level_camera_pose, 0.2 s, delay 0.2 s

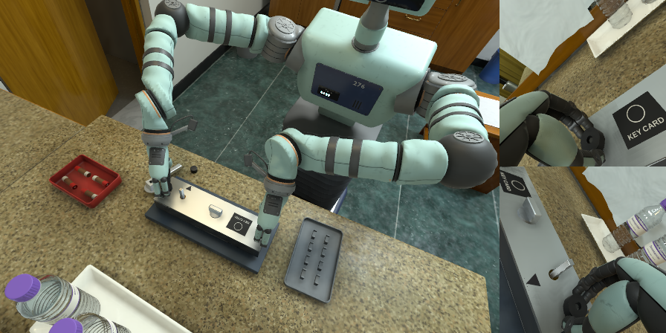R -165 567 368, 0 100 1, -1 1 -100, 24, tips 12 22 104, 20 59 105, 5 58 105. L 74 565 255, 0 100 0, 20 0 98, 24, tips 13 -21 104, 20 -57 105, 5 -57 105. Base. Camera 646, 6 79 61, 100 -8 0
R459642342500600501499501400024t500500500i500500500m500500500 L518641314500600500520500598024t500500500i500500500m500500500 B500500500

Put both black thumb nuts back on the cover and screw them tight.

R459642342500600500423501436007t501509498i499496499m500494498 L518641314500600500588500548007t500490498i499507498m500505499
